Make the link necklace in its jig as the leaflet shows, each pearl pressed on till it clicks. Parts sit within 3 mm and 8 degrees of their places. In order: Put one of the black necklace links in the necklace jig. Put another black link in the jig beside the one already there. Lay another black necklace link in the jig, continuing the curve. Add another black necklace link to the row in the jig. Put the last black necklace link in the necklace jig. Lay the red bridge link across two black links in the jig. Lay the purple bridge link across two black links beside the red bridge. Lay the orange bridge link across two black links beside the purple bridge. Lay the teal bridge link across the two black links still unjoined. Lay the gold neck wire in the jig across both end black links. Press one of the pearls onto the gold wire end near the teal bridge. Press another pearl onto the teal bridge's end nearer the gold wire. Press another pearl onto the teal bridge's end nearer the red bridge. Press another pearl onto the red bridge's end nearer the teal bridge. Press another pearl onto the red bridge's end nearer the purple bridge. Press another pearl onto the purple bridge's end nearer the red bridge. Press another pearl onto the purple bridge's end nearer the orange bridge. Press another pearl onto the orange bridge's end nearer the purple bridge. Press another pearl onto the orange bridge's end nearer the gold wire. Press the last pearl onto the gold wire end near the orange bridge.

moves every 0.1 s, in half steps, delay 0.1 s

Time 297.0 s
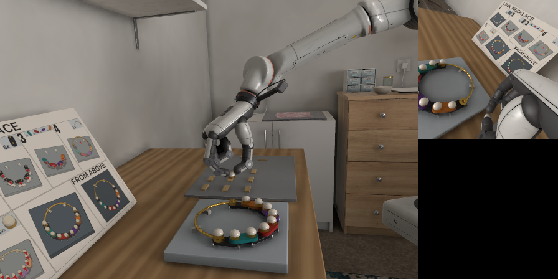C513 R512566431507598482406501465002t524549655i526582657m509564589r486561579l469559572e633471442

R499518416497486500500
R499524452496492501500
R499522479
R499514496
R501506501499500501500
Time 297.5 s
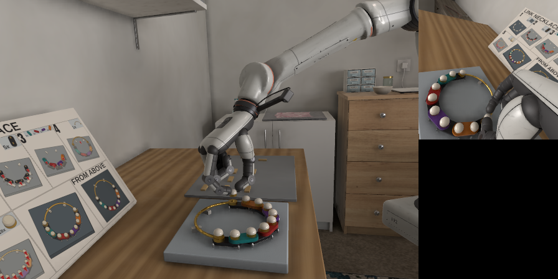C513 R511570415509598482410501457002t524549655i526582657m509564589r486561579l469559572e630472439

hold
hold
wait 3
R501502501
R501502504
hold
